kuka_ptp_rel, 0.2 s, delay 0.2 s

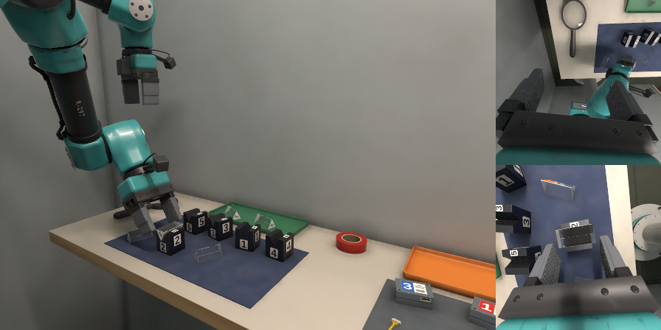R joints -38 59 101 -49 65 155, 569 65 53, 10 -53 -84, -98 -20 1, 60. L joints -10 28 86 -21 71 18, 643 273 298, 0 0 -100, 0 -100 0, 94. Camera 270 -516 316, 67 71 -22, 73 -68 0

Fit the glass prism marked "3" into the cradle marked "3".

R: PTP_REL {A1 0.89, A2 -2.07, A3 -1.08, A4 3.33, A5 0.73, A6 -1.25}
